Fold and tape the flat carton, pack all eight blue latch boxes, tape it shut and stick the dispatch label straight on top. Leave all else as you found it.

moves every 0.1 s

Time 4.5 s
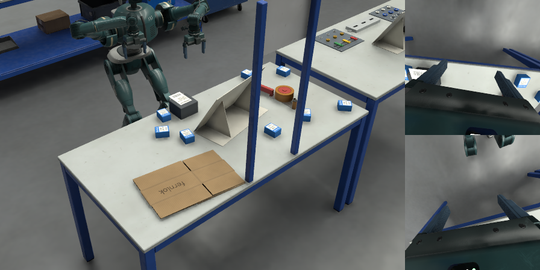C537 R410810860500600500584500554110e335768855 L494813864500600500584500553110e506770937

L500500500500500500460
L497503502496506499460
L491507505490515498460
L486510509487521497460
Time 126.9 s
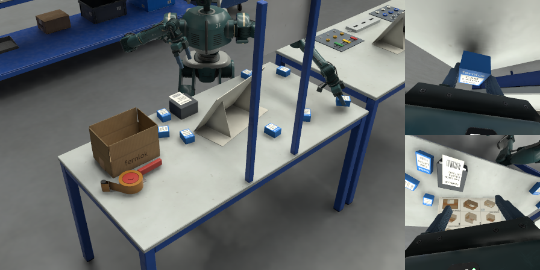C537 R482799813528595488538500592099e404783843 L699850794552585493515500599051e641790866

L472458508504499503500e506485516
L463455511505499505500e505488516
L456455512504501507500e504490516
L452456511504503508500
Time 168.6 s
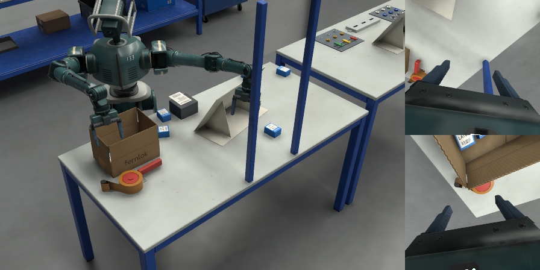C537 R401806654514595473589500545099e340758723 L549806694486595473589500454100e517775769

hold
B499501500
B497503499
B494506497
B491510495
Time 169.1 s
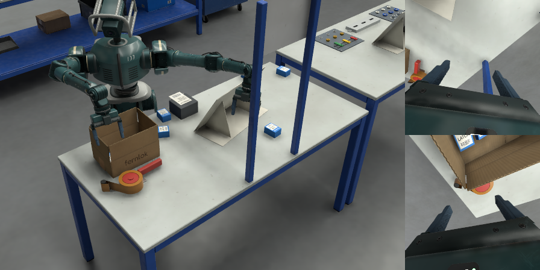C537 R402807656514595473589500545099e341758724 L550806695486595473589500453100e518775769

B488514493
B485517492
B482520490
B479523489
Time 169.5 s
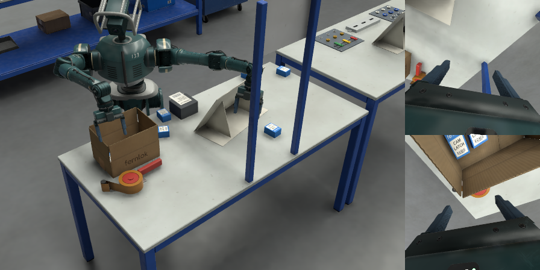C537 R404807662513595472590500543099e345758732 L553806698485595473587500451100e523775773

B477526488
B475528487
B473531485
B471533484
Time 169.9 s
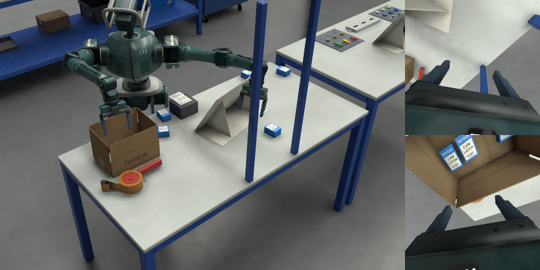C537 R409807674512595472592500539099e352758746 L559806704484595474585500448100e531775780

B469535483
B467536483
B466538482
B466539482
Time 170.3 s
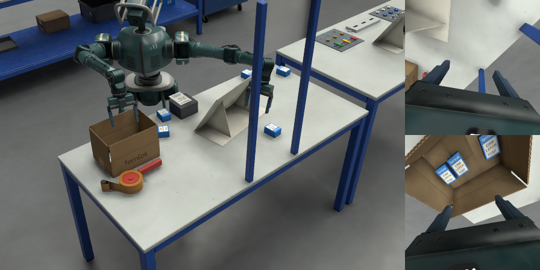C537 R415806689511595471594500535099e362758764 L567806711483595475583500444100e543775789

B465540481
B465540481
B464541480
B464541480
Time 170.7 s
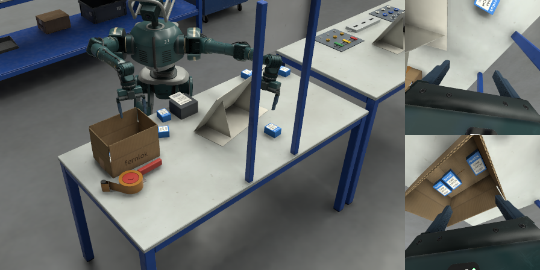C537 R423806705509595471596500529099e375758783 L576806718482595476579500439100e557775797

B464540481
B466539482
B467538482
B468537482
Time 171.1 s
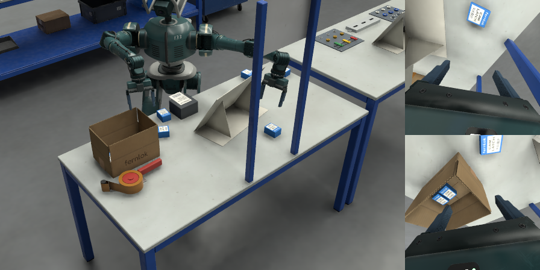C537 R432806720507595470597500524099e388758801 L585806725480595477576500435100e571775805

B468535483
B470533484
B472531485
B474529486
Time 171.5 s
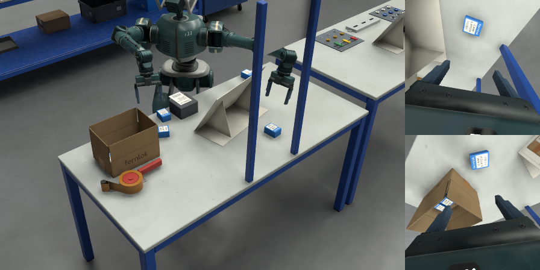C537 R440806733506595470598500519099e400758816 L593806730479595478572500431100e583775811

B477526488
B479524489
B482521490
B484517491
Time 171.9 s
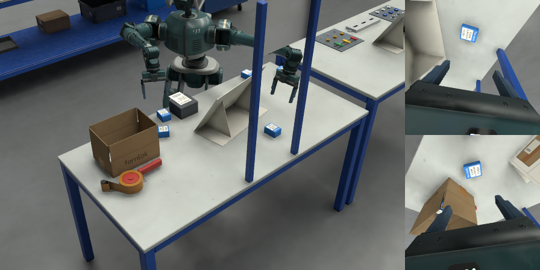C537 R447806742505595470599500516099e409758826 L600806734478595479570500429100e592775815

B487514493
B490511495
B494507497
B497504498
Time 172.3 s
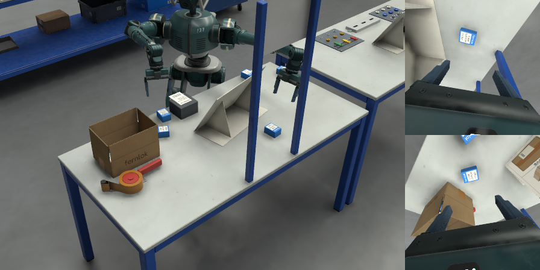C537 R450806746504595469599500514099e414758830 L603806736478595479569500428100e596775817

hold
hold
hold
R499520499 L496520504
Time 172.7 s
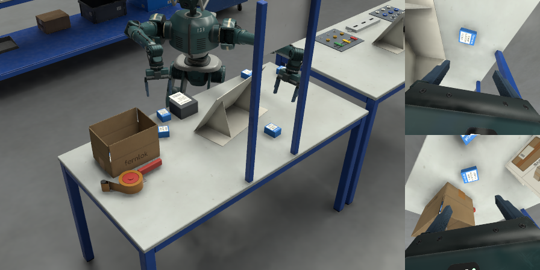C537 R450807746504595469599500514099e414758831 L602807735478595479569500427100e596775817

R498539497 L492540508
R497549496 L492550510
R497547496e496519495 L491548510
R497548497e498519495 L490548511500501501500
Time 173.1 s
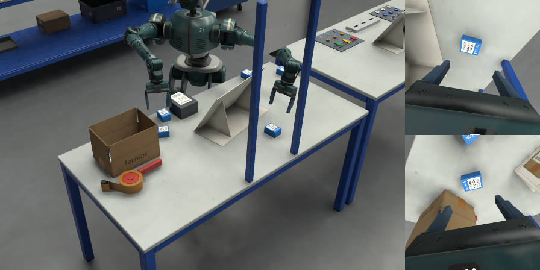C537 R449827745504595470599500514099e412766828 L599827740478595479569500427100e606785824

R498544497500501500500e499520496 L491545510
R498528499e499514497 L495528506
Re499505499 L498509502
R499499500
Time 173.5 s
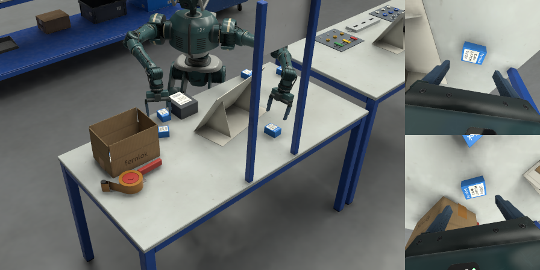C537 R448837744504595470599500513099e412771827 L597837742477595479568500427100e609789828

hold
hold
hold
R502514499500499500500 L499515499
R503529498500498500500 L498529499
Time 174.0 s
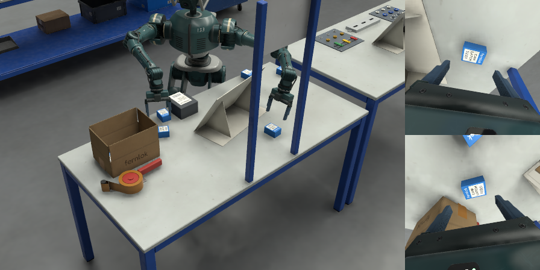C537 R448838744504595469599500513099e412773827 L597839741477595479568500427100e609790828

R504536497500497500500 L498535498
R503531496e507516496 L497531497
R503527495e510515496 L496527497e496506496
R502525494e511516495 L496525496
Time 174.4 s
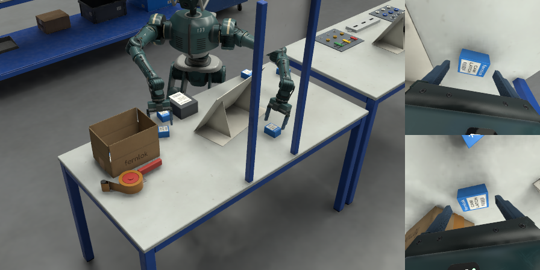C537 R450852742505595470599500516099e415780825 L595852740477595479568500427100e608794827

R501523494 L495523495
R501520494 L495521496
R500513496 L497512498
L499504499
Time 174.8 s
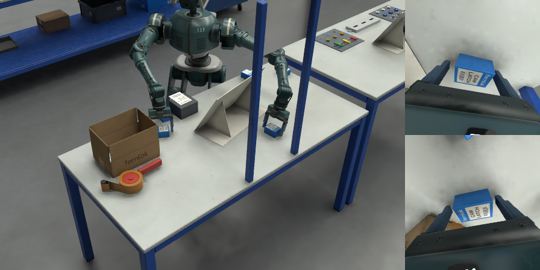C537 R450861740505595470599500516099e419787823 L593861739477595479568500427100e605796824

hold
R500499500500499500460 L500500500500500500460
R500500499
R500500500500500500500
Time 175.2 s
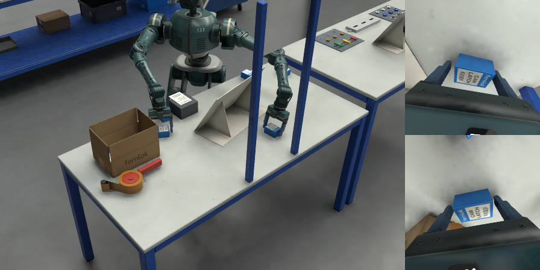C537 R450860740505595470599500517094e419787823 L593861739477595479568500427093e605796824

hold
hold
hold
hold
hold
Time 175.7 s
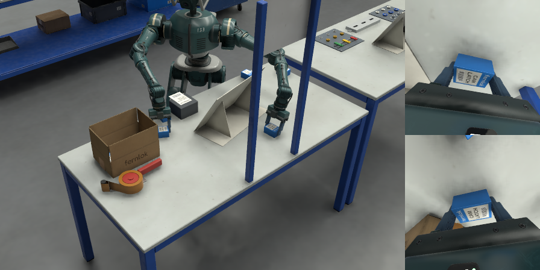C537 R450861740505595470599500517071e418787823 L593861739477595479568500427071e605796824

R500483503500499500500 L501481502
R500466508500496500500 L501461505500501500500
R502456515499490500500 L497447508
R503459522500484500500e475470511 L492446509500502500500
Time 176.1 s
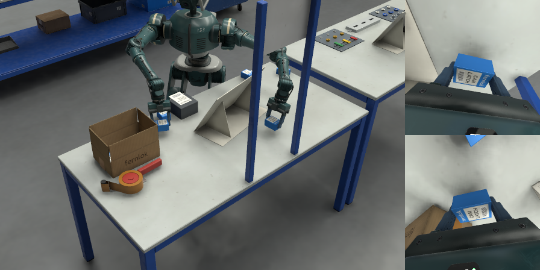C537 R450849743507595469597500523071e413779825 L593847741477595479568500426071e608792827

R505462527500478500500e474472513 L486444510500503500500
R506464531500473500500e472478516 L482442512500503500500
R507464534500470500500e473483516 L479440513500503500500
R506464535501469500500e476486516 L478440513500503500500
